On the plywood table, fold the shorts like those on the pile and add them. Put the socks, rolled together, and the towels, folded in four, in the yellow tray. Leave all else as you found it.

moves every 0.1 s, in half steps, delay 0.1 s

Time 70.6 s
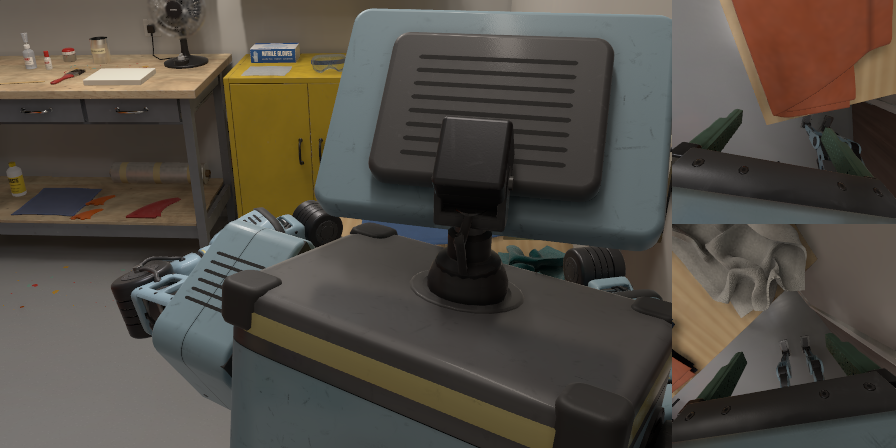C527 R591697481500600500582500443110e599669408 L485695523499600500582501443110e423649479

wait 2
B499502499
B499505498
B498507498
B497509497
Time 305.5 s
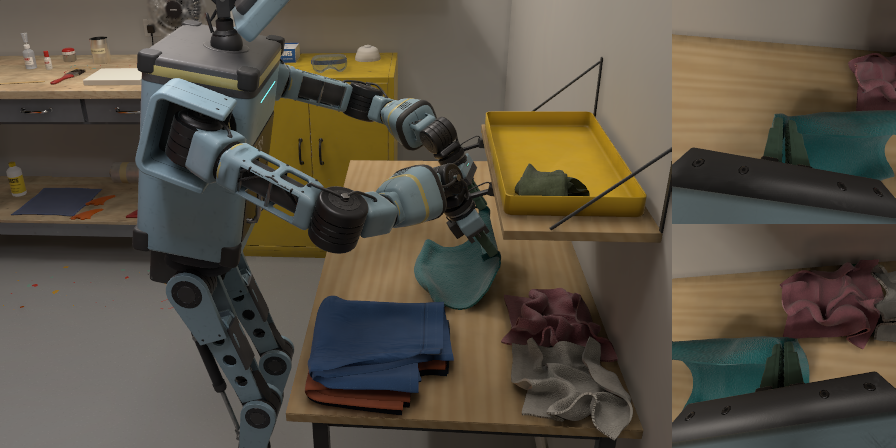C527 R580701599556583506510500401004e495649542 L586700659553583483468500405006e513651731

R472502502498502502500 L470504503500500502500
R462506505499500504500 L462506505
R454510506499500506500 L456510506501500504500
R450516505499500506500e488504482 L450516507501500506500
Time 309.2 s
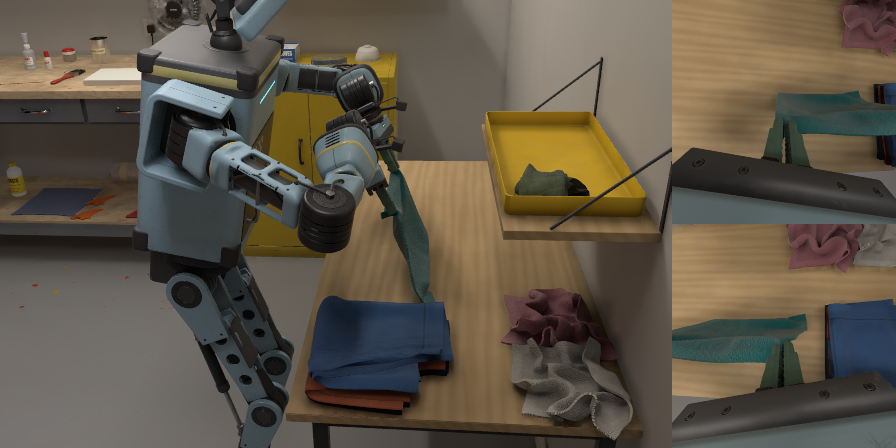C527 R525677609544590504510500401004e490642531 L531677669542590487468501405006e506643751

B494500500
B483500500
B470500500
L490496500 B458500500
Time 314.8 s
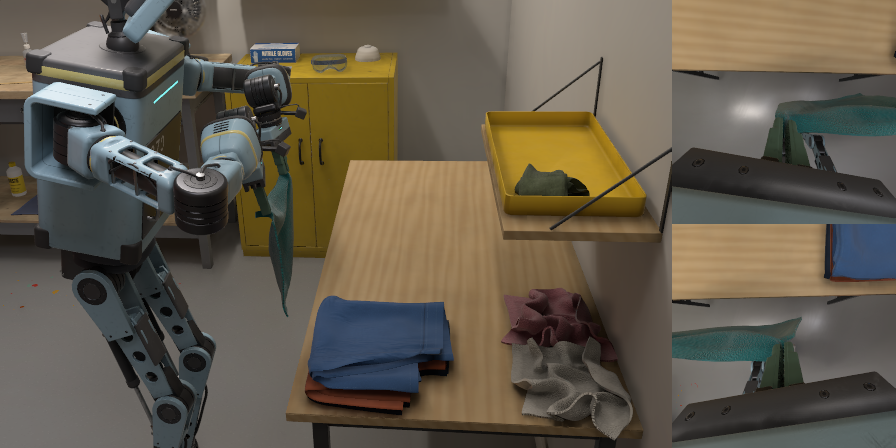C527 R456679617524597502510500400004e434636539 L463679676524597492468500405006e450641756

R580504492502500481500 L580504492494500483500
R580502490502500483500 L582502490494500485500
R578500490501500485500 L580500492495500487500
R578498490501500487500e505492503 L578500490495500487500e506494492
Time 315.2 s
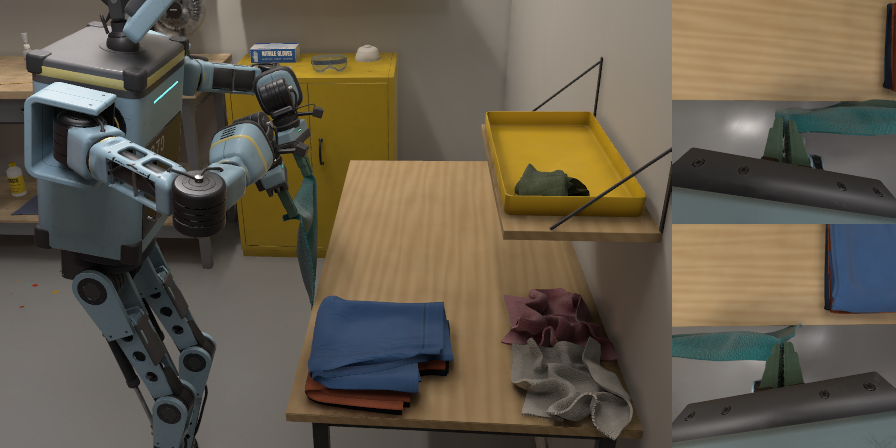C527 R473680615536593504510500400004e433636538 L480680675534593489469500405006e450641755

R578498490501500487500e505492505 L576500491497500486500
R576498491501500485500e505498505 L576498491497500486500
R572500492501500487500e506502509 L574498491495500489500
R570502492502500489500e507502511 L570502492496500491500
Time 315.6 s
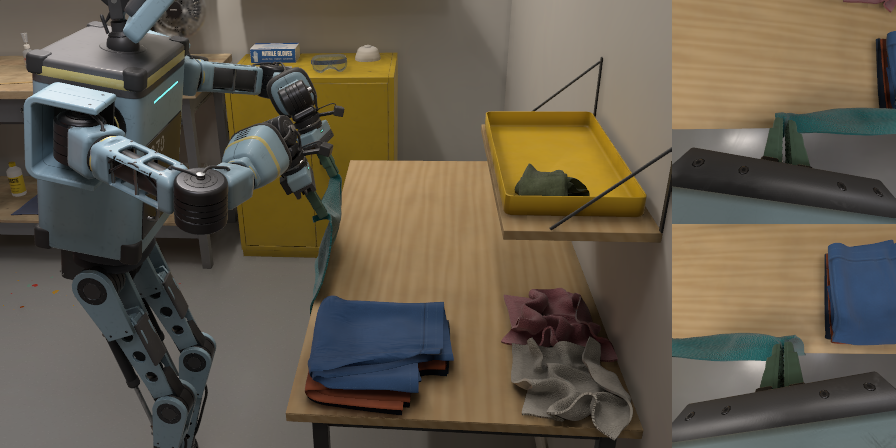C527 R490680613545589504510500400004e435635540 L497680673543589486468500405006e452641753

R568504493502500489500e507502513 L568504493498500490500
R564510492500500490500 L564510492498500490500
R562514492500500492500 L562514494496500491500
R562514492500500492500 L560514493496500493500
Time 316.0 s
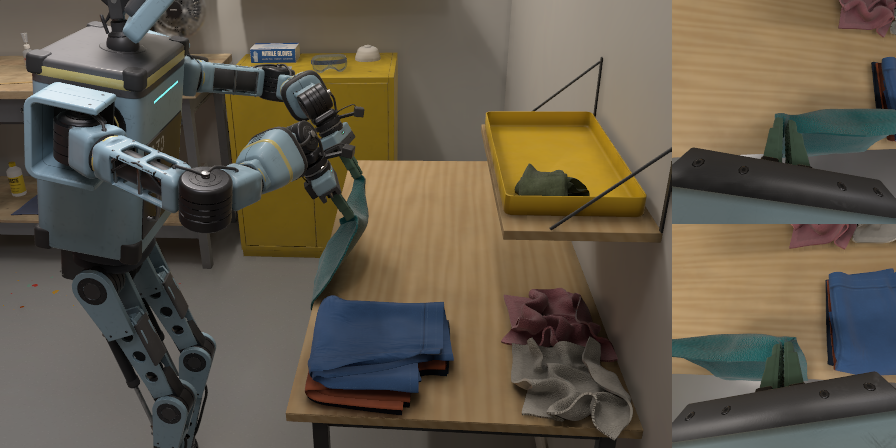C527 R505682611551586505510500400004e436637543 L512682671548586484468500405006e454642749

R560516494502500491500 L560516493498500492500
R560520494502500491500 L560520493498500490500
R562522492500500492500 L560524494496500491500
R566528491500500490500e512508526 L564528494496500493500
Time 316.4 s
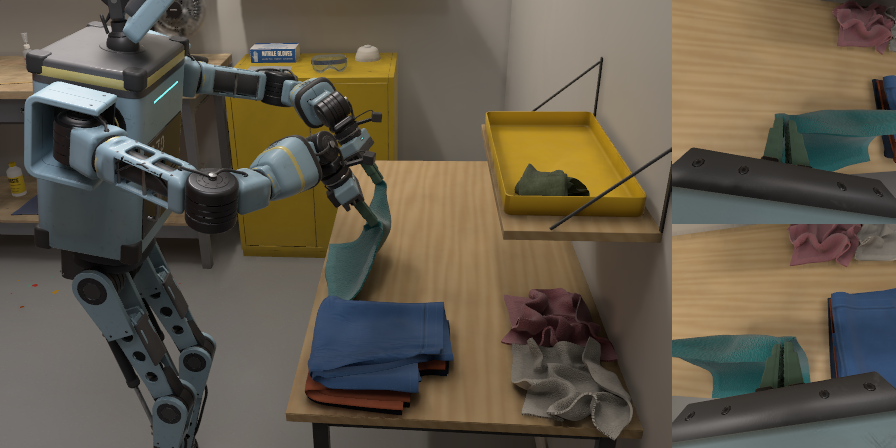C527 R518686610555583506510500401004e438639548 L525686670553583482468500405006e455644744

R570534492500500490500 L570534492498500492500
R572544492500500492500 L573544489498500492500
R574550491502500491500 L573552489496500493500e511516450
R570550490502500491500 L570552492496500491500e509514449
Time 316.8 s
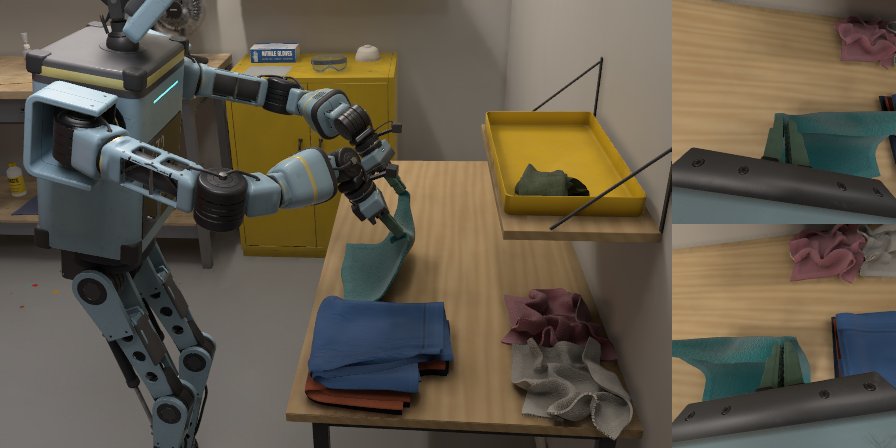C527 R533694608560579506510500401004e442643556 L540694668557580481468500405006e458648734

R562546492500502492500 L562546494498500490500
R546536496500502490500 L546534494498500490500
R528526498500500492500 L528524496
R506510499500500498500 L506510499
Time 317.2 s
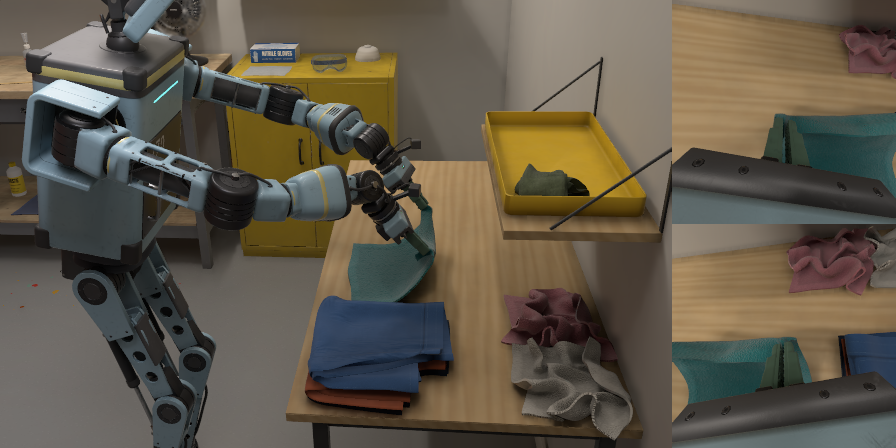C527 R545703606565575506510500400004e443647566 L552703667562575479468500405006e458650724

R484500502499500506500 L484500502501500504500
R468498503500500508500 L468500505502498508500
R460498505500500510500 L460500505502498510500
R454506506499500513500 L454504504505500511500
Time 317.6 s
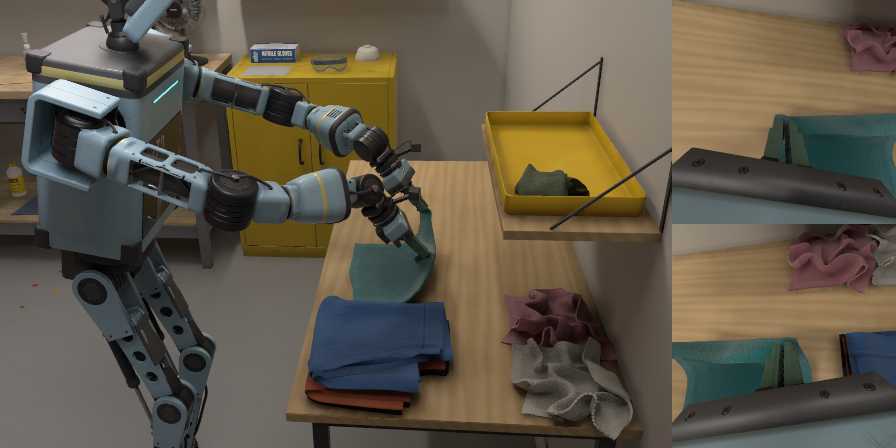C527 R541704607563578506510500400004e442647562 L548704667560578480469500405006e458651728

R452510507499500513500e495496477 L452508505505500513500
R448516506499500515500 L448516508505500513500
R448518506499500515500 L448520506503500514500
R450524505499500513500 L450522505503500512500e494502520
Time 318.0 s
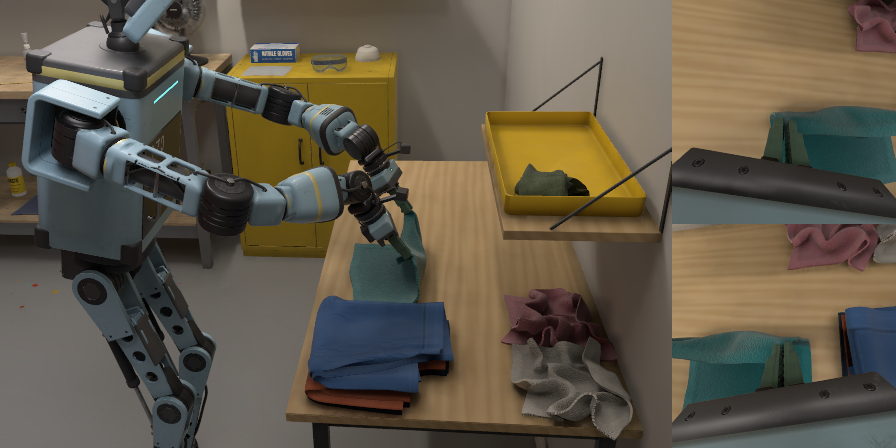C527 R531706608555584506510500400004e440647557 L537706669552583483469500405006e456652733

R454528506498500511500 L454526504502500510500
R458530503498500509500 L458530505504500509500
R460530503498500509500 L460532505504500509500
R466526504498500511500 L468524503502502510500
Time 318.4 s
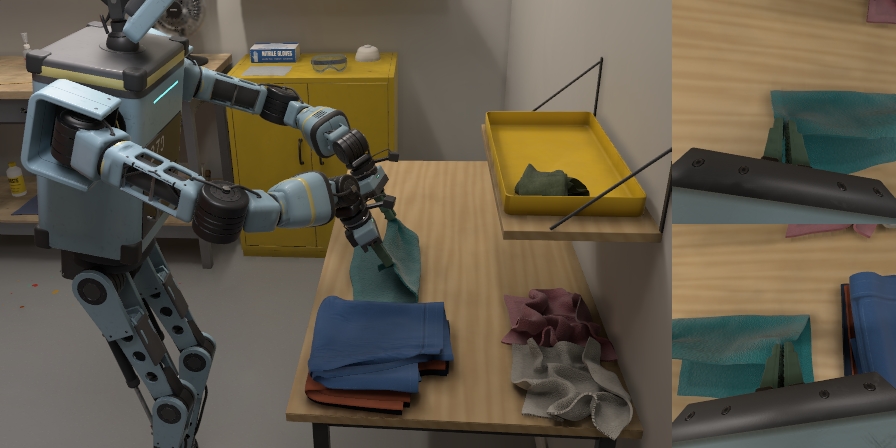C527 R521712609548587505510500401004e438650555 L528712669546588485469500405006e454653737

R476520503500500510500 L474520504502500510500
R488510503 L486512501
hold
hold
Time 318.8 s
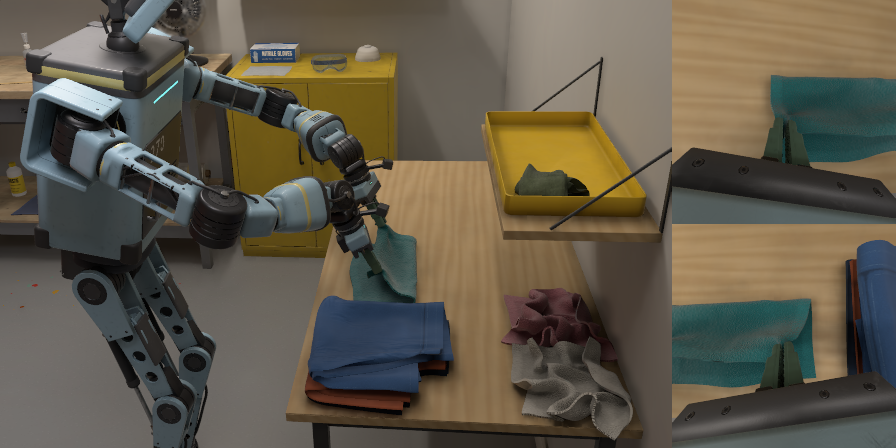C527 R516716610544590505510500401004e438651555 L523716670542590486469500405006e454655737

hold
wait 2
R490510494499500494500 L485510497499500494500
R481522488499500488500 L470520493497500488500
R474530485501500485500 L460530488497500486500
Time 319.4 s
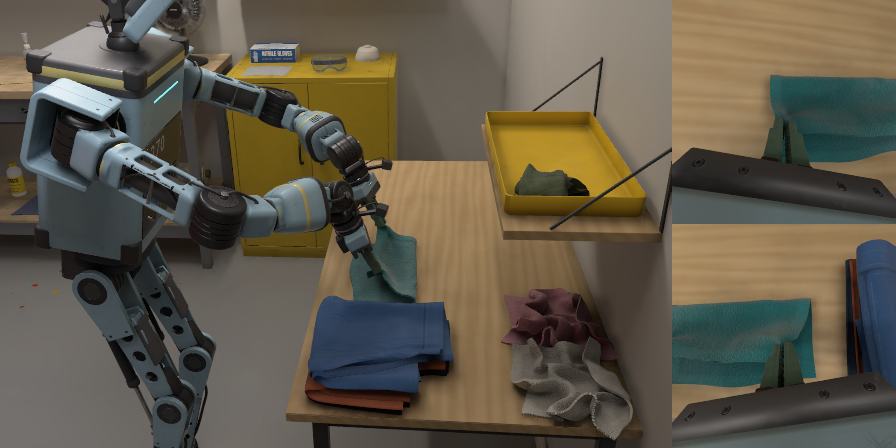C527 R515717609546589504510500400004e436653552 L521717670544589486469500405006e452657739

R475528487503500487500e477516470 L462528486495500487500
R477528491502500489500 L467528491496500491500
R482526492500500492500 L472526494496502493500
R485526495501500494500 L476526495499502494500
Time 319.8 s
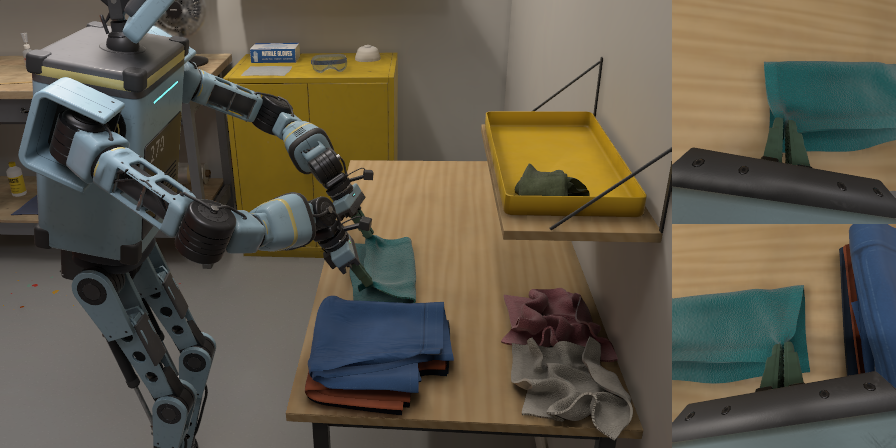C527 R510723607554584506510500401004e431657547 L513723667551584483469500405006e448662742

R488524494501500494500 L479526497499500494500
R491518496501500494500 L485518497497500495500
R493512497501500494500 L491512498497500495500
R496508499 L496506499
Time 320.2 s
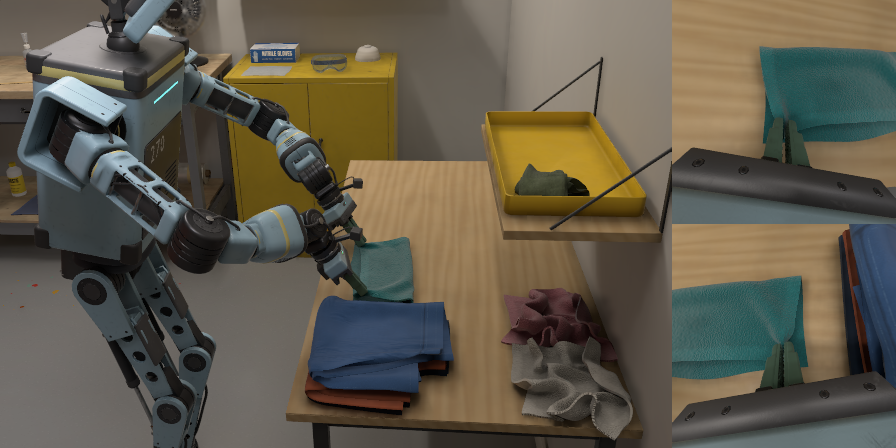C527 R507728605558581506510500401004e428660546 L509728666555581481468500405006e445666743

R500504500
hold
hold
R491498498 L493498504e501494506
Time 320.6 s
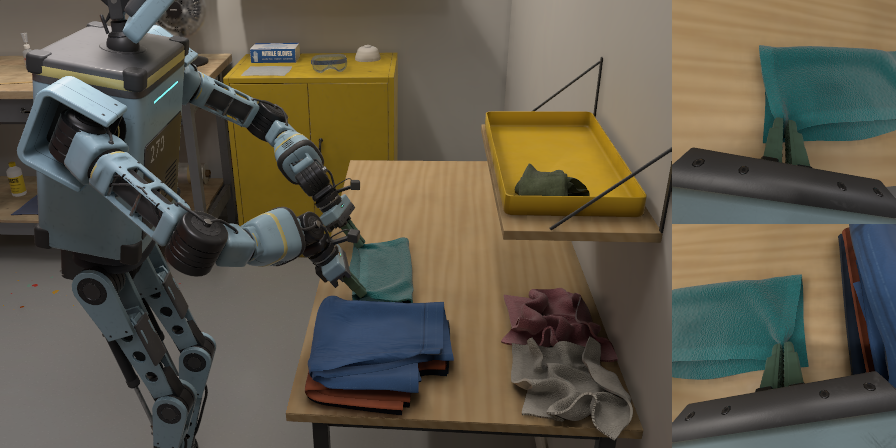C527 R507728606559581506510500401004e428660546 L509728666556581481468500405006e445666743

R483496498 L485496506e500494510
R481498498 L485498506
R485502499 L488502503
R492504500 L493504504
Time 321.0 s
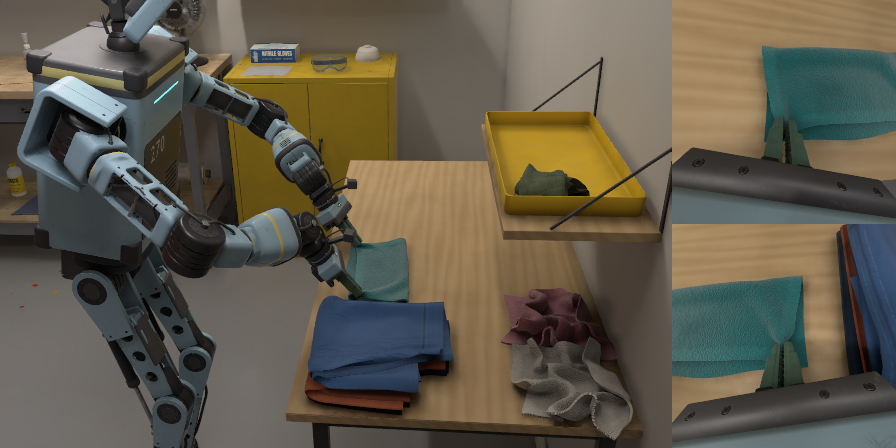C527 R504728605559581506510500401004e426660544 L506728667556581481468500405006e444665745

R494506499 L497504503
hold
hold
R500502498 L498502500
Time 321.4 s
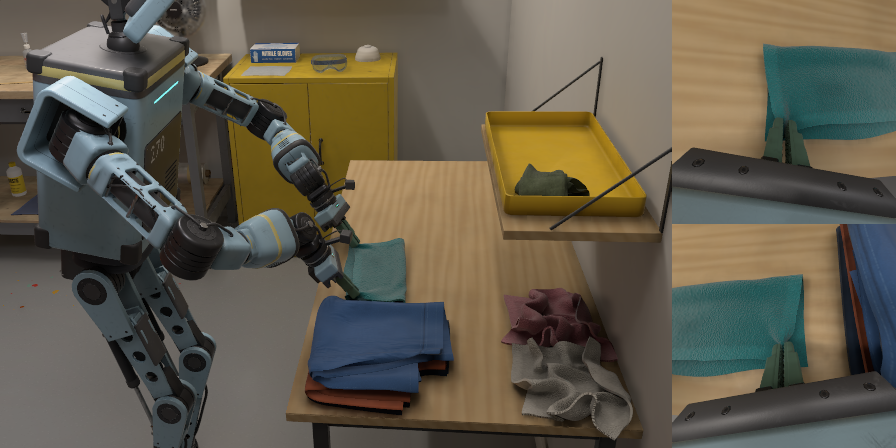C527 R503728605559581506510500401004e426661543 L506728667556581481468500405006e444666745

hold
R500502498500500500510 L500500502502500500505
R499502496500500500507 L501500504
R498500492498500500514 L501500506500500500510
R498498490 L500500510
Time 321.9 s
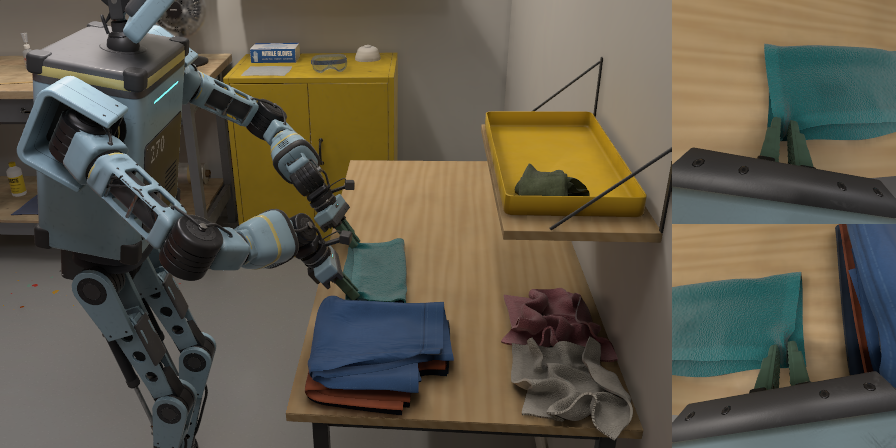C527 R503729605559581506510500401011e425661543 L506729668556581482468500405017e443666746

R498498490500500500517 L498500511500500500511
R498500492 L498500511
R498498492500500500503 L500498508500500500504
R496490493500500502500 L498490509500500502500
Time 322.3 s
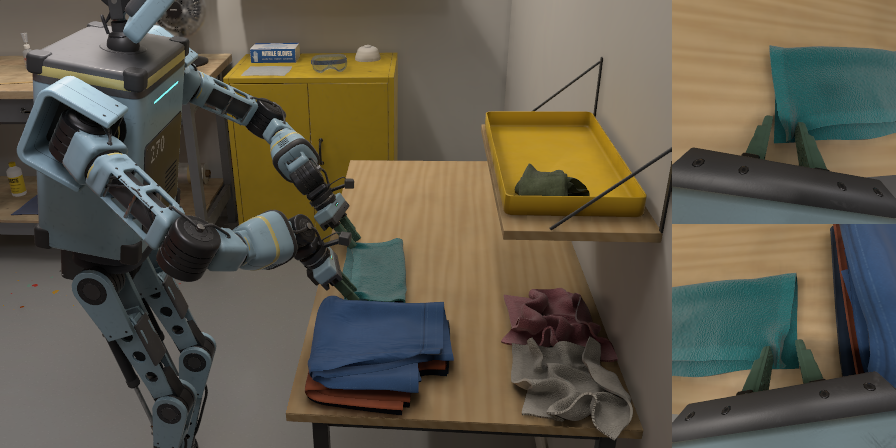C527 R502729603559581506510500401036e425660541 L505728670556581482468500405036e443665747

R494482493501500504504 L495482507501500504504
R493472495499500504500e506476488 L495472507501500504500
R489466498499500506506 L493466506501500506505
R485456497498502511500 L487456505504500509500
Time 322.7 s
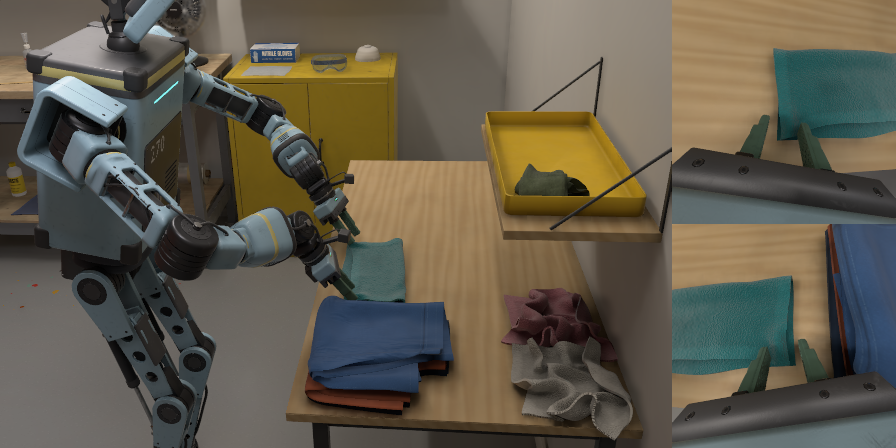C527 R501724601557582506510500401045e425656539 L504724672554582482468500405045e443662750

R475452499499500515505 L479452505505500513505
R466444502499500515500 L473444506506500515500e513466511
R461442501497500515505 L469442507506500515506e513464511
R464450502497500515500 L473450506506500515500e512470508
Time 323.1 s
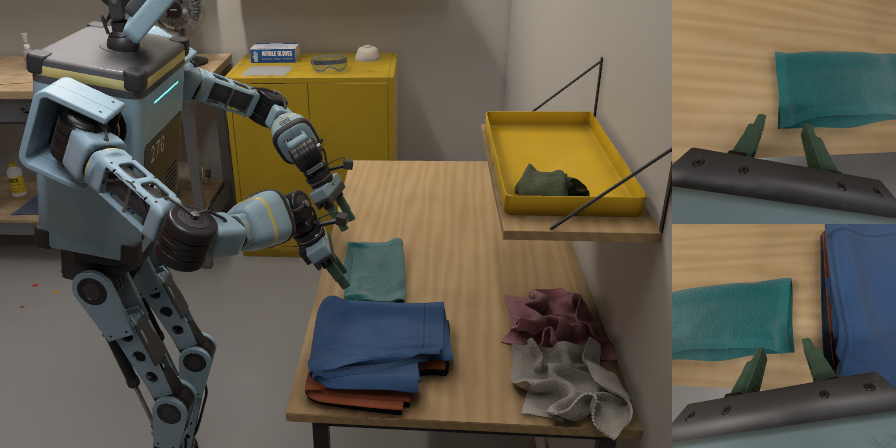C527 R495713601548588505510500400056e426649535 L499712673546588485468500405056e446655752

R472464502499500515500 L477464505505500513500e511478502
R484480502500500510500 L488480501502500510500
hold
R500500500 L500500500
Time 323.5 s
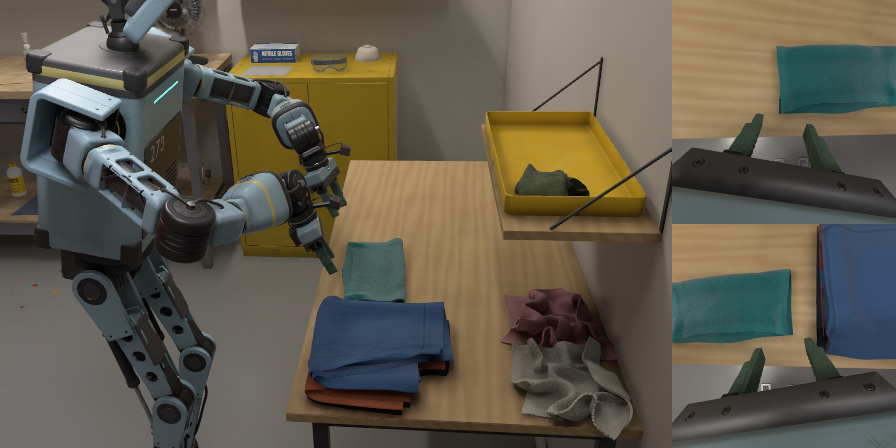C527 R489706602541591504510500400056e426646534 L495706674538591487468500405056e447652752

hold
hold
hold
R488502511500502500500 L491504490502496508500
R475506524498506502500 L483506481504492518500
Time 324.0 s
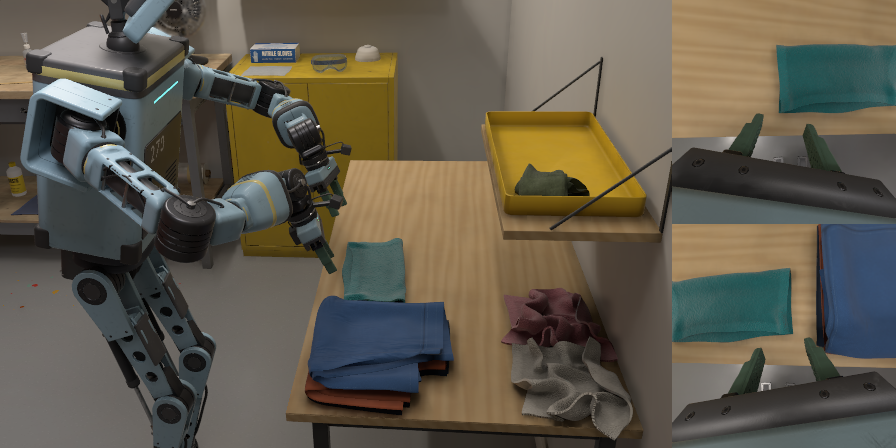C527 R489706602541591504510500400056e427647534 L495706674538592487469500405056e448652751

R461508536498506502500 L477508472505492521500
R455508545500506502503 L474508465505492521500
R445510554501506504500e514516526 L468510458505492521500
R441510556e515516531 L465510455503492522500
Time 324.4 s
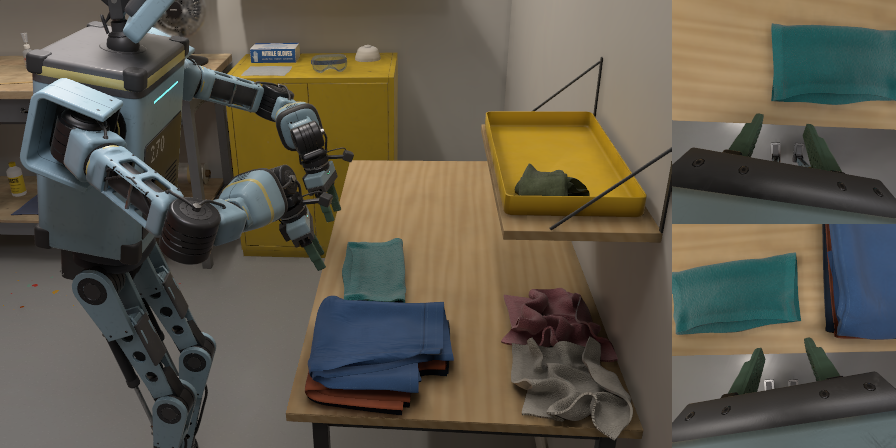C527 R481707610539592502505500400059e429650539 L490708667524597493475499403056e452654742

R438510559500504502500e515524538 L465510453503492522500
R433510565500506502500e517530545 L464510451505492521503
R431512565500506502500e516532552 L462512449505492521500
R435510564500506502500e515530556 L462510449505492521500
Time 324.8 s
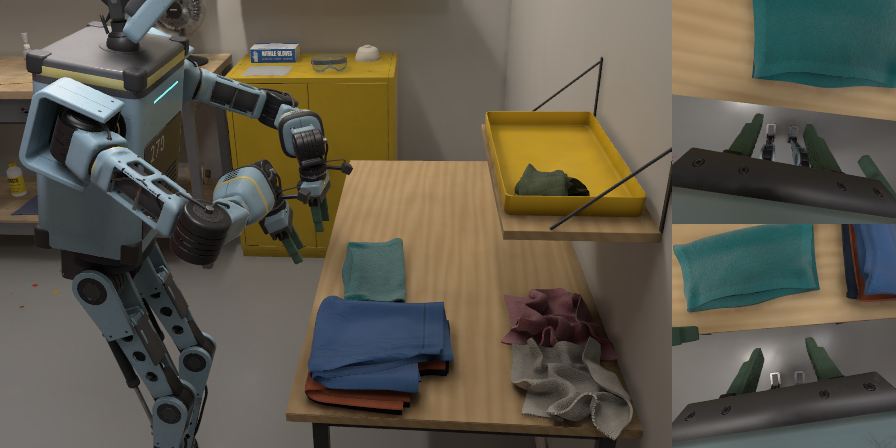C527 R467710623538593501501500400059e432656548 L482710657508600497481498402059e455657730

R438510561501506504500 L465508453505492521500
R441510556499504504500 L466508457503492522500
R446510551498504502500 L468508460503492522500
R454508543500506502500 L474506465505492521500
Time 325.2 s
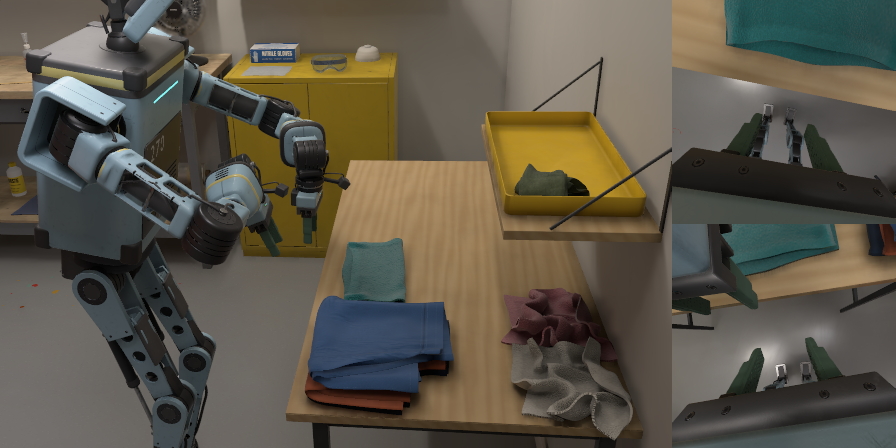C527 R453712636536593499498500400059e434663561 L475712647491600499488498401059e455659718

R464506533500506502500 L480504474505492521500
R474504522500504502500 L483502481502492520500
R487502513500502502500 L490502490501496512500
hold
